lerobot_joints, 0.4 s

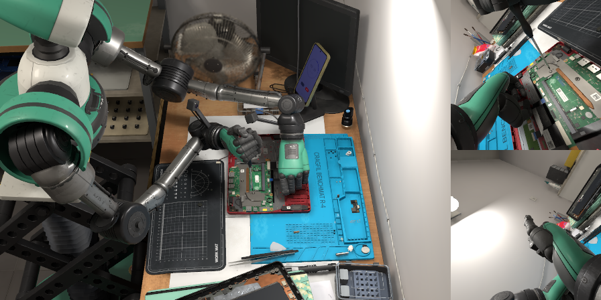R joints 29 -1 -58 84 84 98 -2, 513 -23 227, 93 -4 37, -9 -99 13, 0, tips 54 100 77, 23 46 56, 5 45 53, -12 42 46, -29 41 43. L joints 53 4 -34 57 60 -81 -68, 555 -10 10, 0 1 -100, 6 100 1, 1, tips 18 -35 106, 18 -59 108, 7 -43 74, -10 -40 65, -21 -39 59. Torso joints 226. Base. Camera 439 -1183 1246, -2 73 -68, 100 -3 -6
{"right_j1.pos": 28.7, "right_j2.pos": -1.0, "right_j3.pos": -58.3, "right_j4.pos": 83.9, "right_j5.pos": 83.7, "right_j6.pos": 97.7, "right_j7.pos": -1.7, "right_grip.pos": 0, "right_thumb_x.pos": 53.7, "right_thumb_y.pos": 99.7, "right_thumb_z.pos": 77.5, "right_index_x.pos": 23.4, "right_index_y.pos": 46.5, "right_index_z.pos": 56.4, "right_middle_x.pos": 5.4, "right_middle_y.pos": 44.7, "right_middle_z.pos": 52.9, "right_ring_x.pos": -12.3, "right_ring_y.pos": 42.0, "right_ring_z.pos": 46.3, "right_little_x.pos": -28.8, "right_little_y.pos": 40.6, "right_little_z.pos": 43.5, "left_j1.pos": 53.5, "left_j2.pos": 3.7, "left_j3.pos": -34.2, "left_j4.pos": 57.1, "left_j5.pos": 59.7, "left_j6.pos": -81.4, "left_j7.pos": -68.5, "left_grip.pos": 1, "left_thumb_x.pos": 17.9, "left_thumb_y.pos": -35.4, "left_thumb_z.pos": 106.1, "left_index_x.pos": 18.2, "left_index_y.pos": -59.0, "left_index_z.pos": 107.8, "left_middle_x.pos": 6.5, "left_middle_y.pos": -43.5, "left_middle_z.pos": 74.2, "left_ring_x.pos": -9.7, "left_ring_y.pos": -39.8, "left_ring_z.pos": 65.5, "left_little_x.pos": -21.3, "left_little_y.pos": -39.0, "left_little_z.pos": 59.1, "t1.pos": 225.6, "forward.pos": 0.0, "left.pos": 0.0, "turn_left.pos": 0.0}

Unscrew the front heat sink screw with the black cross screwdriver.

{"right_j1.pos": 28.5, "right_j2.pos": -0.4, "right_j3.pos": -58.7, "right_j4.pos": 83.9, "right_j5.pos": 84.1, "right_j6.pos": 96.4, "right_j7.pos": -0.6, "right_grip.pos": 0, "right_thumb_x.pos": 54.6, "right_thumb_y.pos": 99.6, "right_thumb_z.pos": 77.3, "right_index_x.pos": 22.8, "right_index_y.pos": 48.3, "right_index_z.pos": 55.3, "right_middle_x.pos": 5.4, "right_middle_y.pos": 46.9, "right_middle_z.pos": 51.7, "right_ring_x.pos": -12.5, "right_ring_y.pos": 43.5, "right_ring_z.pos": 45.4, "right_little_x.pos": -29.1, "right_little_y.pos": 41.7, "right_little_z.pos": 43.5, "left_j1.pos": 53.5, "left_j2.pos": 3.5, "left_j3.pos": -34.4, "left_j4.pos": 56.1, "left_j5.pos": 59.3, "left_j6.pos": -80.9, "left_j7.pos": -68.8, "left_grip.pos": 3, "left_thumb_x.pos": 17.9, "left_thumb_y.pos": -35.4, "left_thumb_z.pos": 106.1, "left_index_x.pos": 16.8, "left_index_y.pos": -63.3, "left_index_z.pos": 111.3, "left_middle_x.pos": 6.5, "left_middle_y.pos": -43.9, "left_middle_z.pos": 74.8, "left_ring_x.pos": -9.7, "left_ring_y.pos": -39.8, "left_ring_z.pos": 65.6, "left_little_x.pos": -20.7, "left_little_y.pos": -38.4, "left_little_z.pos": 58.6, "t1.pos": 225.3, "forward.pos": -0.2, "left.pos": -0.1, "turn_left.pos": 0.0}
